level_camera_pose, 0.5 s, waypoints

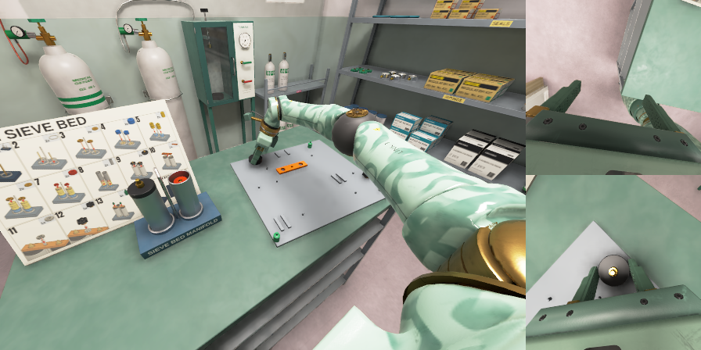R -29 426 615, -39 92 4, 12 0 99, 53. L -514 227 -52, 0 100 0, 83 0 56, 110. Base. Head -34 40. Camera 459, 0 65 76, 100 0 0
R493606404461592504512500599053 L371557237500600500583500556110 B500500500 E500500

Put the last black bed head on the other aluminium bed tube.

R476579379461592498497500600043 E501500
